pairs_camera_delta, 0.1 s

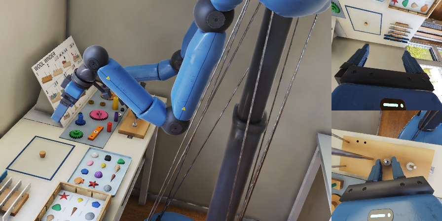R -133 12 1979, 39 75 53, 14 52 -84, 29. L -327 -3 1337, -55 67 50, -20 47 -86, 94. Base. Camera 1071, 15 -85 -50

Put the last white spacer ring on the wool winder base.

R: position x=-16 y=-22 z=-15 rotation rx=+0.3 ry=-1.7 rz=-1.0 | L: position x=+0 y=+0 z=+0 | base forward=+0 left=+0 turn_left=+0.0
